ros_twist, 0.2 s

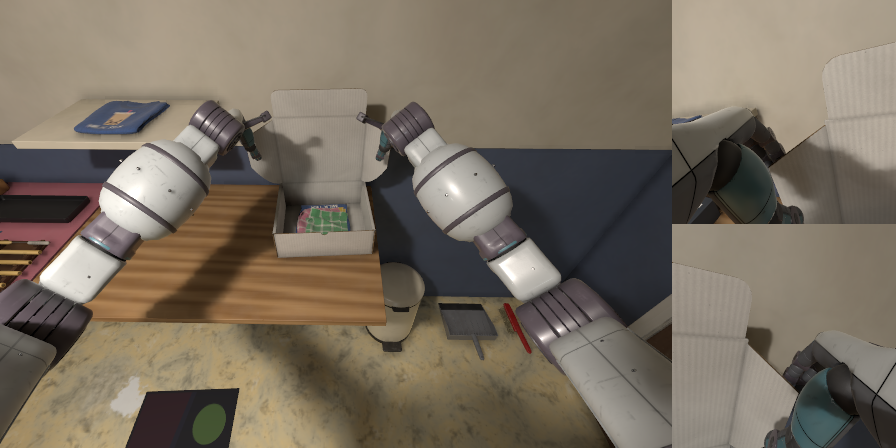R 956 -143 1069, 44 18 -88, 83 -46 32, 50, tips 22 23 153, 30 93 154, 6 94 154. L 951 241 1074, 44 -17 -88, -82 -48 -32, 51, tips 22 -22 153, 30 -93 155, 6 -94 154. Base. Head 0 43. Camera 165 0 1504, 73 0 -68, 0 -100 0

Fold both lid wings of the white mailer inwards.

right_twist: {linear: {x: -0.017, y: 0.005, z: -0.002}, angular: {x: -0.06, y: 0.04, z: 0.10}}
right_gripper: {position: 0.050}
right_thumb: {thumb_x: 0.000, thumb_y: 0.000, thumb_z: 0.000}
right_index: {index_x: 0.000, index_y: 0.000, index_z: 0.000}
right_middle: {middle_x: 0.000, middle_y: 0.000, middle_z: 0.000}
left_twist: {linear: {x: -0.027, y: -0.014, z: 0.000}, angular: {x: 0.06, y: 0.03, z: -0.06}}
left_gripper: {position: 0.051}
left_thumb: {thumb_x: 0.000, thumb_y: 0.000, thumb_z: 0.000}
left_index: {index_x: 0.000, index_y: 0.000, index_z: 0.000}
left_middle: {middle_x: 0.000, middle_y: 0.000, middle_z: 0.000}
cmd_vel: {linear: {x: 0.000, y: 0.000}, angular: {z: 0.00}}
head: {pan: 0.00, tilt: 0.00}
